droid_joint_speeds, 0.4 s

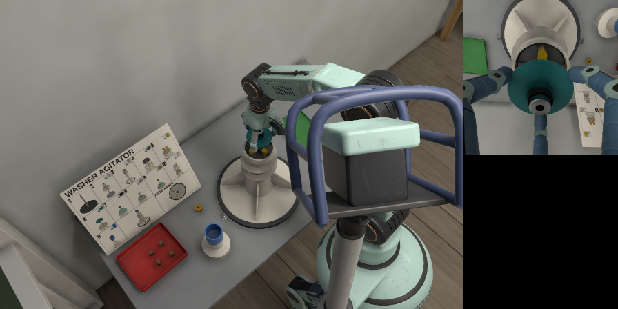R joints -2 4 115 0 53 -57, 393 11 354, 1 0 -100, 52 86 0, 73, tips 0 -45 146, 38 22 146, -38 22 146. Torso joints 286. Base. Camera -125 540 1463, 41 -33 -85, -69 -73 -5

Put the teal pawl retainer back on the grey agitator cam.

[0.00, 0.02, 0.03, 0.00, -0.05, 0.00, 0.59, 0.000, 0.000, 0.000, 0.000, 0.000, 0.000, 0.000, 0.000, 0.000, 0.000, 0.000, 0.000, 0.000]
